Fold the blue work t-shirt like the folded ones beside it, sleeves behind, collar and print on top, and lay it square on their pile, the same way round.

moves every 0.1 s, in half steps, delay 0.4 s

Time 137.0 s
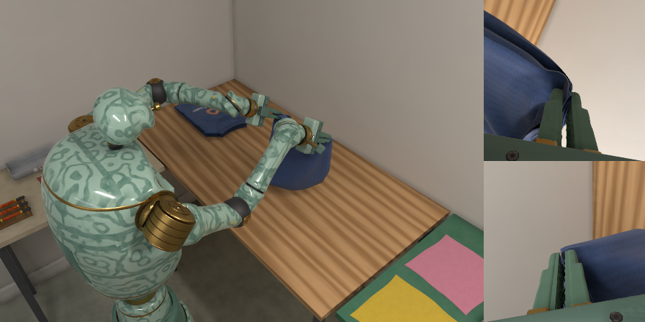C540 R566721543571548551472586458004e488738472 L528721580577549541527417549007e417695581

R491506509502502504500e500498502 L497504512
hold
hold
hold
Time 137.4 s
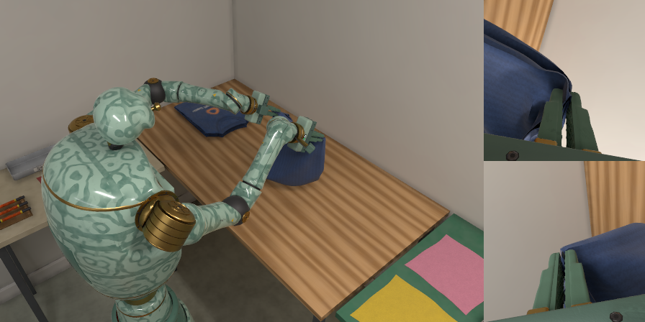C540 R562726550572550548465586464004e487737474 L527726591576550541533415541007e414695582

hold
R493508493 L493508493502500502500
R489518487500500502500 L487518487
R482528480500500504500 L480528482502498504500
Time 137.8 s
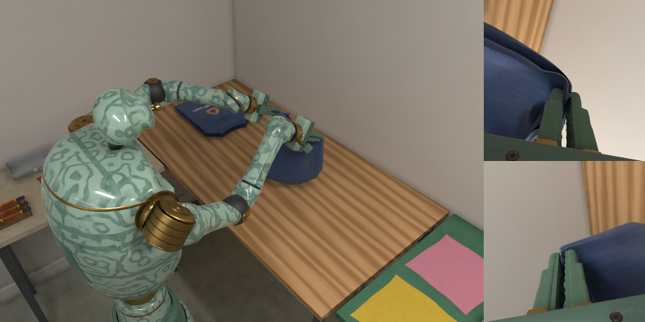C540 R561727551572550548463586465004e487737474 L527727593576550541535415539007e414695582

R475534477501500506500 L475534479503496506500
R471540475503498506500 L473538475505496508500
R471538475503498506500 L471538475505496508500
R471540475501500506500e481532474 L471538475503496508500
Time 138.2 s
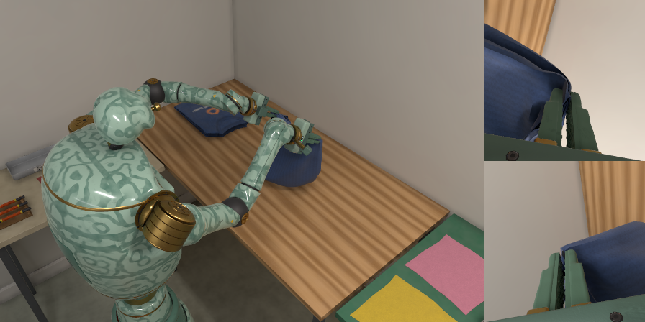C540 R560729550571551548463586465004e486739473 L526729592575551542536415539007e414696582

R471540477499500506500 L471538475503498506500
R471540477499498506500 L469538477501498506500
R471538477 L469540477
R469538477498500504500 L469538475500498504500e492512503
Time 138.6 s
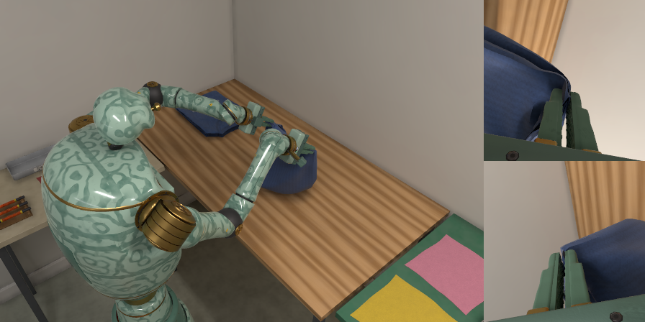C540 R554737545569553550460585465004e481747468 L520737587572553545539416537007e412700583

R469538475498500504500 L469538475499500506500
R469538475498500504500 L469536475499500506500
R469536477498500504500 L469536475
R469536477498500504500 L469538475500498504500
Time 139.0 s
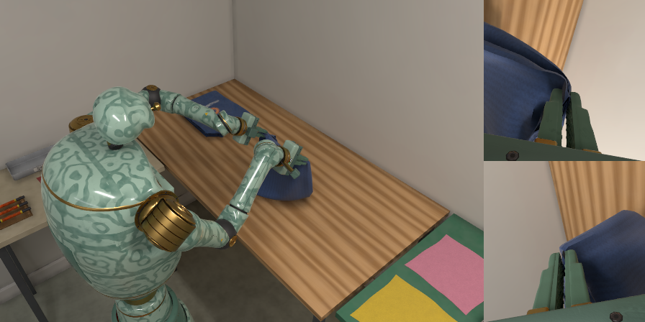C540 R548745540566556550457583464004e476754463 L514745582569556547541417538007e410704583

R469538475498500504500 L469538477499498506500
R471538475498500504500e480520468 L471536475
R471538475498500504500e494520460 L469538475500500504500
R469538477498500504500e499520456 L469538475500500504500
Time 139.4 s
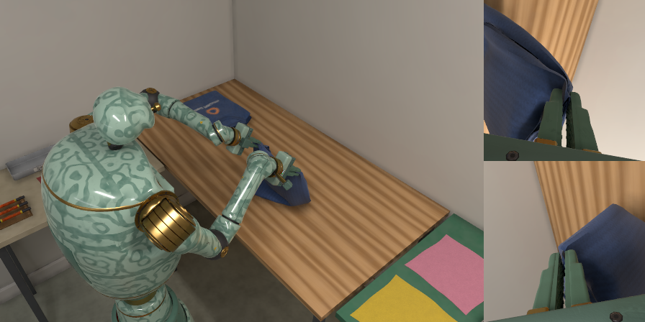C540 R541754534565558550455581463004e470760458 L507753576567558547544419538007e408707584

R469538477498498504500e489518459 L469538475499498506500
R469538475498498504500e478516466 L469538475
R469538475498500504500e473514471 L471538477498500504500
R469538475496502502500 L469538477
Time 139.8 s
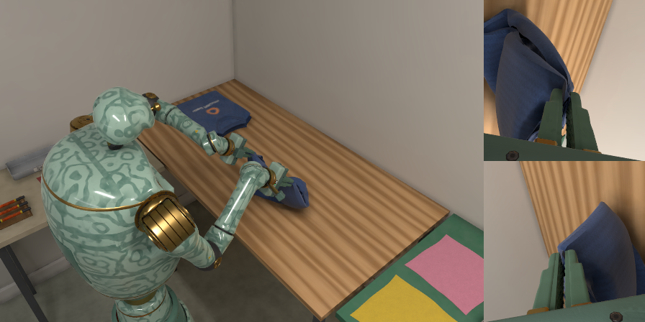C540 R535762529563560549453580463004e465764450 L501762571564560547546420539007e407712584

R469538477496500502500 L469536475500500502500
R469538477 L469538475500498504500
R469538475498500504500 L471538475498498504500
R469538475 L471538475498500504500e495518494
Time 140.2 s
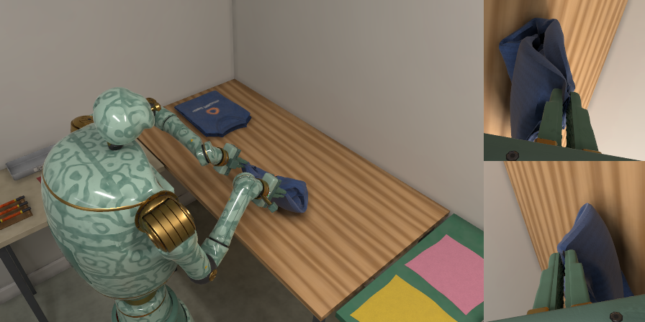C540 R528770524561563549451578461004e461768442 L494770566562563547549422540007e405717583

R469538477498500502500 L469538477e495518494
R469538477496500502500e486506461 L469538475498500504500
R471538475e489504459 L469538475
R471538475498500504500 L469536475
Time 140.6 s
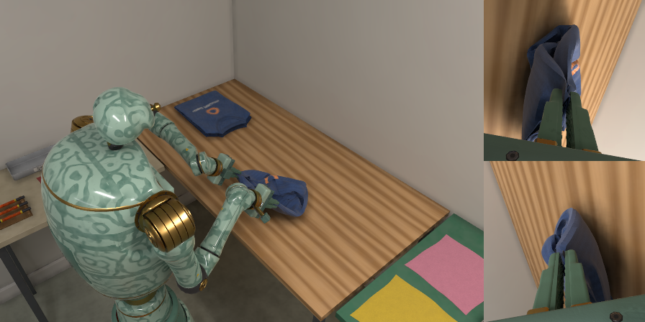C540 R521779519560564548450576460004e454771436 L488779561560565547550424541007e404722581

R471538475 L469538475
R469538477e482502462 L469538477
R469538477e485500459 L469536477
R469538475e478498464 L471536477
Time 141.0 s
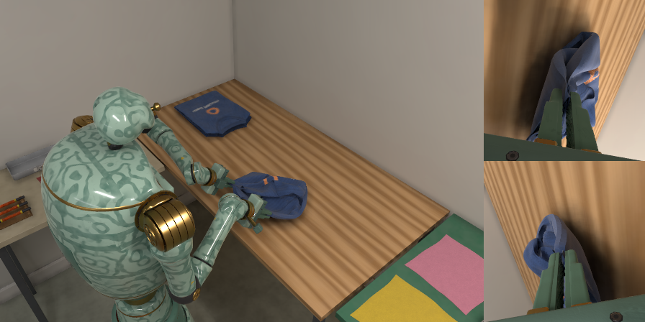C540 R515787514559566546449575459004e449772428 L482787556559566546552425541007e402727580

R469538475e472496469 L469538475
R469538477e473496471 L469538475
R472536479 L471534477
R478528482 L476528483
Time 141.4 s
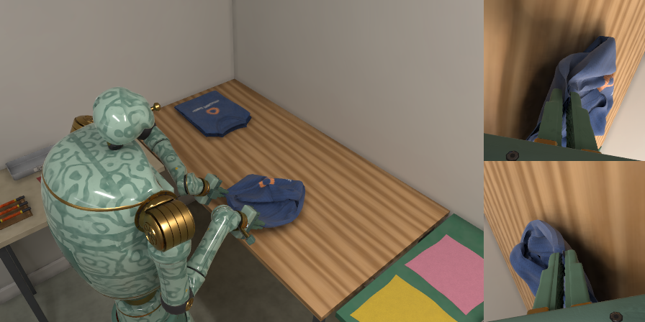C540 R509795509558567546448574458004e445772420 L475795551559566546552425541007e400733577

R482520486 L482522486
R491512491 L491510493
hold
R500500500 L500500500
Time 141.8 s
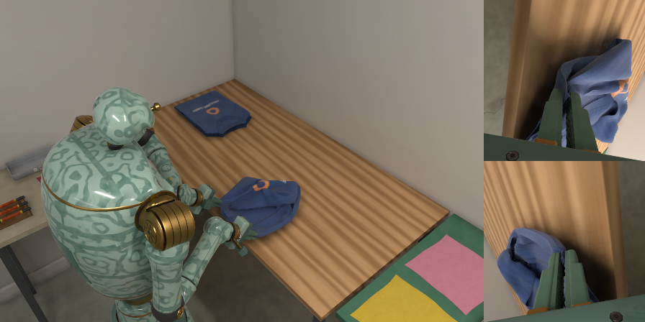C540 R502803504558567546448574458004e439771413 L469803546559566546552425541007e398739574

hold
hold
hold
R500500500
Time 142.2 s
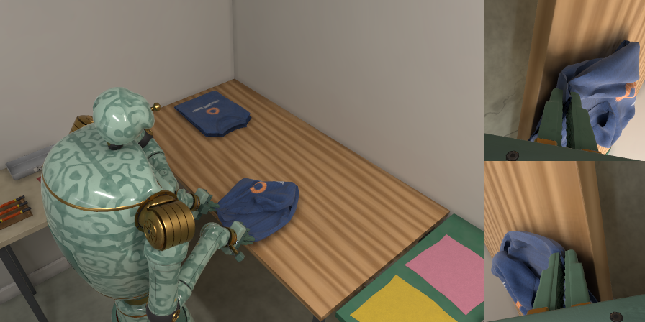C540 R500806502558567546448574458004e437771411 L466806544559566546552425541007e397741573

hold
hold
R500500500
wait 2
R498502498500500498500 L498502498
R496506498502500498500 L498506498502498500500
R496508496502500498500 L496508496
R498506496502500498500 L496508496502500498500
R498506496502500498500 L496508496
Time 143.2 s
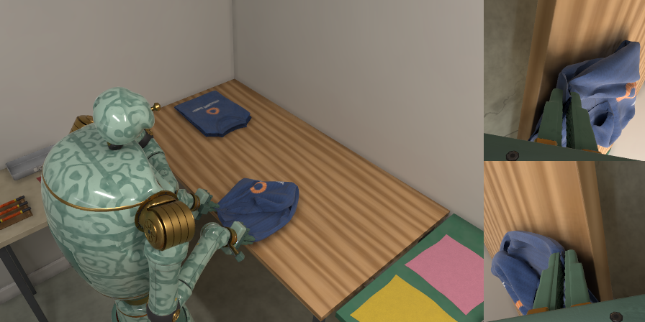C540 R500806502558567546448574458004e437771411 L467806544559566546552425541007e397741573

R498508496502500498500 L498506496
L498504498
hold
hold
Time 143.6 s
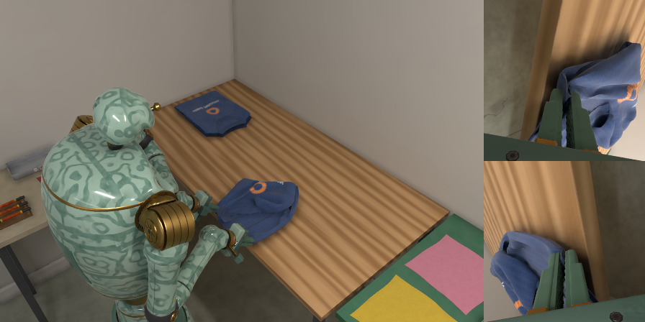C540 R500808501559565547449576459004e436770410 L466808543559565548551424541007e397742572

hold
R498498500500500500518
hold
hold
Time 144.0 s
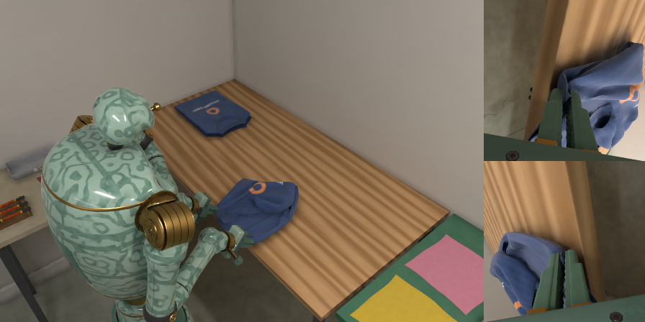C540 R499809501560564548450577460004e435770410 L466809543559565548551424541007e396743571

R500500500
R495500494
R485500488
R471498477500500500503
R458494468
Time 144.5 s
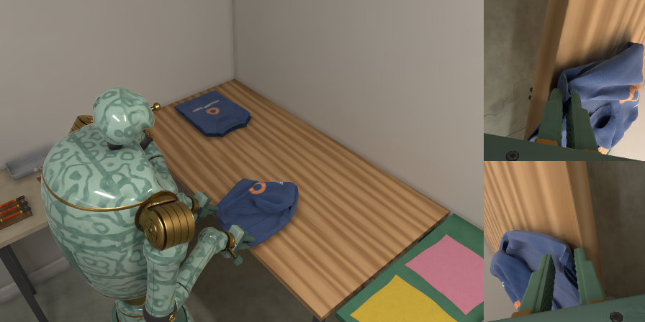C540 R499809501560564548450577460022e435770410 L466809543559565548551424541007e396743571

R456488467500500500503
R465480472498500502500
R478468484494500505506
R490452497493500509500
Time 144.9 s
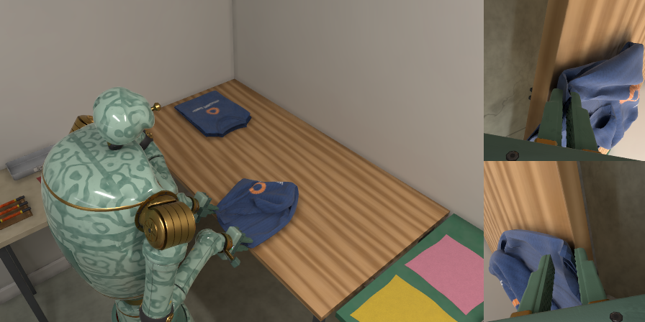C540 R496809498560564548450577460025e432769407 L466809543559565548551424541007e396743571

R497446506489500513504
R501446510489500513500
R504452516489500513500e523516546
R507460525491500511500e544520549
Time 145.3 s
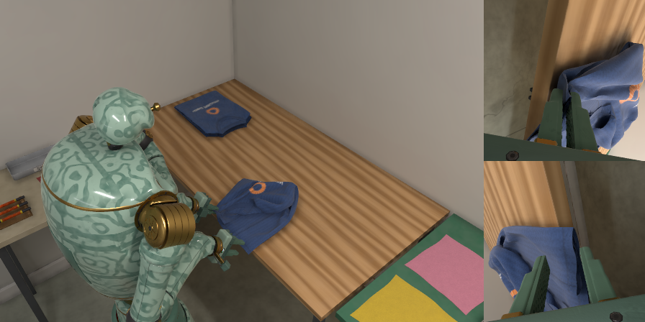C540 R489804493559566547449575458034e426766402 L466809543559565548551424541007e396743571

R512468535491500511504e560520554
R517470544491500511500e566516565
R520474552493500511500e574510570
R523476558493500511500e575506574
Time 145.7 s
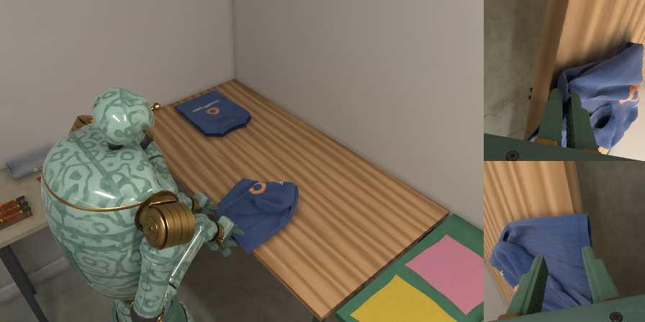C540 R488793494552575541442567453038e428768409 L466809543559565548551424541007e396743571

R525480558491500511503e571498575
R523484558493500511500e568490571
R522490554493500509500e555486562
R524494552493500509500
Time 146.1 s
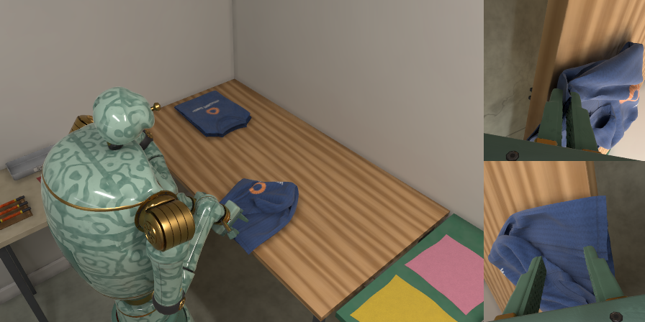C540 R492787504546581537437559449042e442772422 L466809543559565548551424541007e396743571

R524498550495500509500e536480554
R522500550497500506500e545478545
R523502548497500506503e545476543
R525504547495500507500e531474547
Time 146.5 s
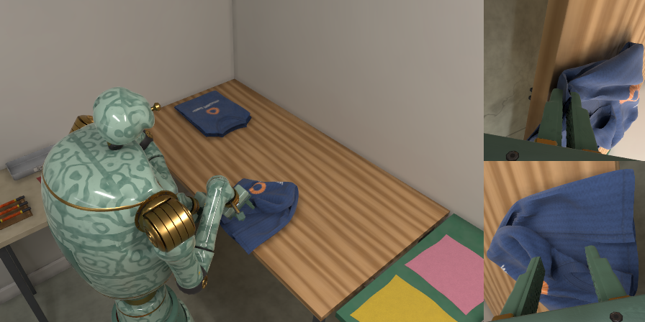C540 R497784516540586531433551446045e456770438 L466809543559565548551424541007e396743571

R526506549495500507500e520472550
R526510551497500506500e514470551
R523512546497500506500e511472543
R518510534498500504500
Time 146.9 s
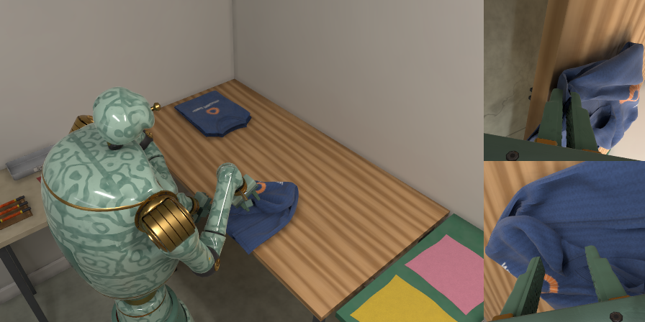C540 R502784527535589528430545444048e465765449 L466809543559565548551424541007e396743571

R510506521500500502500
R505502508
hold
hold
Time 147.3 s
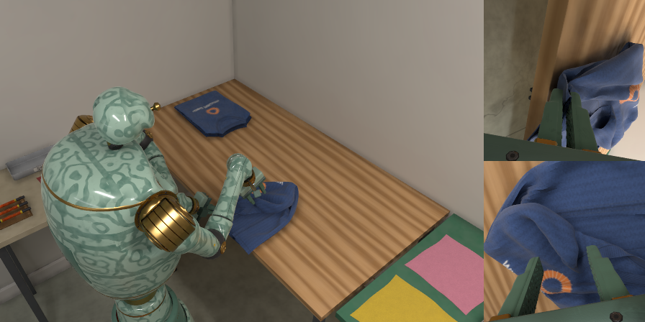C540 R507786538531592523428538442048e468758460 L466809543559565548551424541007e396743571

hold
R498506502498498500512
R495514507498498502500e512496501
R493522511496498504500e518494502
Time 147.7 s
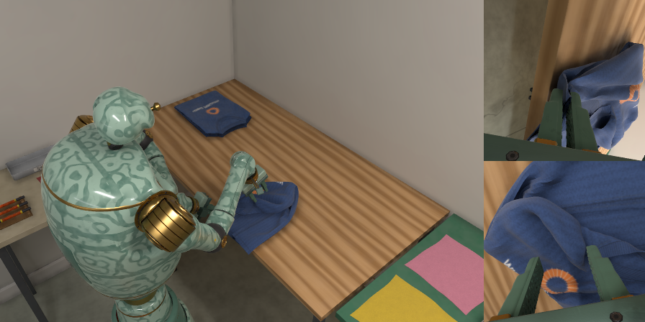C540 R509787541530593523427538442048e469757463 L466809543559565548551424541007e396743571

R495528511496496504500e509492507
R495532513496496504500e499492512
R495532511496496504500
R497532508496498504500
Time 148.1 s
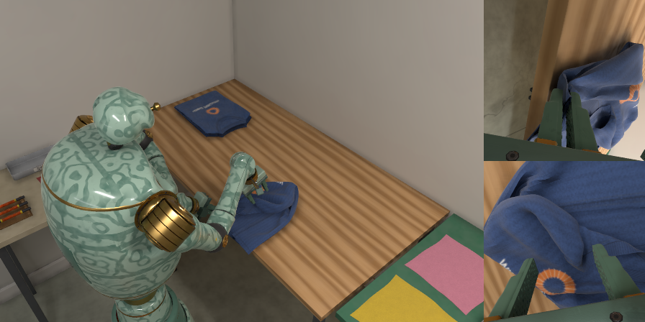C540 R508790542528593522428536441060e470756463 L466809543559565548551424541007e396743571

R499532508498498502500e505492508
R501532508e510494503
R503532506e506496503
R503526506
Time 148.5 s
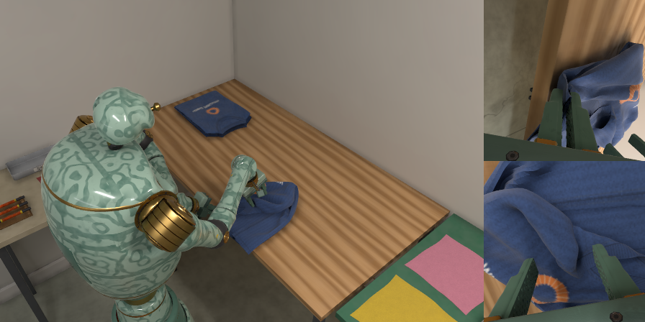C540 R507797544525595520428532438060e471755465 L466809543559565548551424541007e396743571

R502518504
R500508502
hold
hold
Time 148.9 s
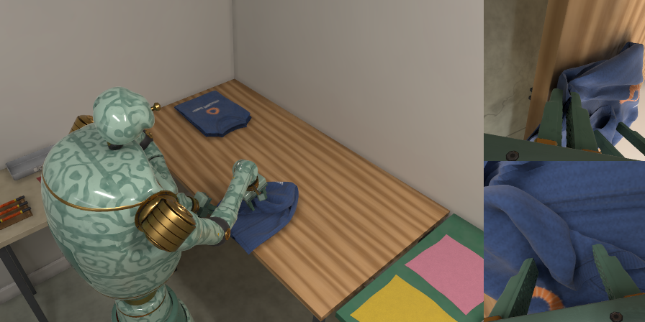C540 R508804546524595519428531437060e472753467 L466809543559565548551424541007e396743571

hold
R500500500500500500491
hold
R500498500
hold
R500498498500500500491
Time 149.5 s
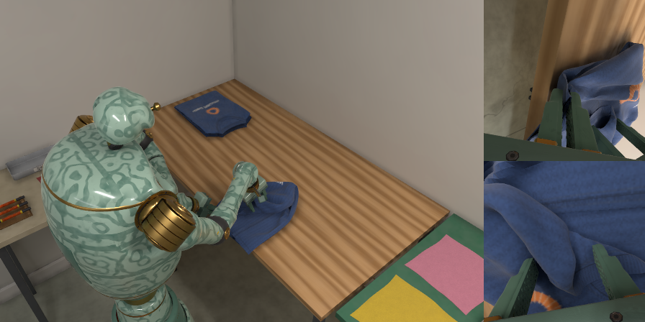C540 R508806546524595520428531437060e471753467 L466809543559565548551424541007e396743571

hold
hold
hold
R500500500500500500492
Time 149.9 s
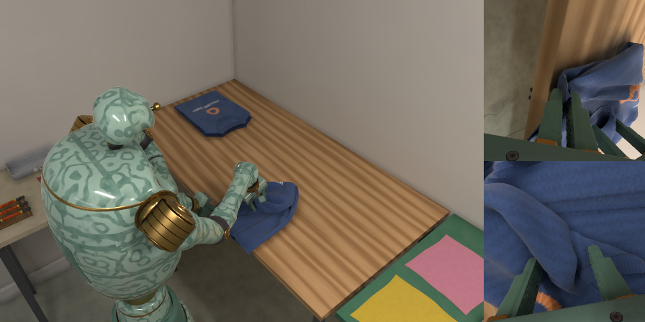C540 R508806546524595520428531437051e471753467 L466809543559565548551424541007e396743571

hold
hold
hold
R498498500500500500490
hold
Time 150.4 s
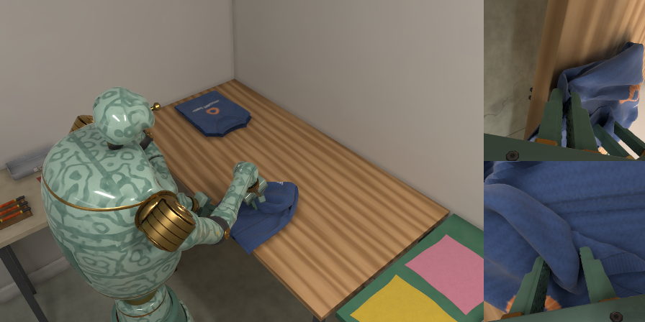C540 R508806546524595519428531437034e471753467 L466809543559565548551424541007e396743571

hold
hold
R500500498500500500490
R500500498500500500490
R500500498500500500503
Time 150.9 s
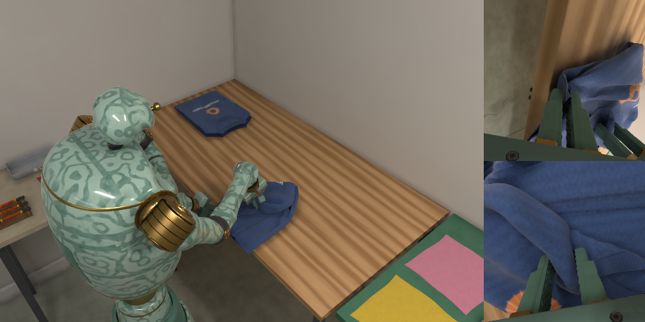C540 R508806546524595519428531437024e471752467 L466809543559565548551424541007e396743571

R500498500
R500498500500500500491
hold
hold
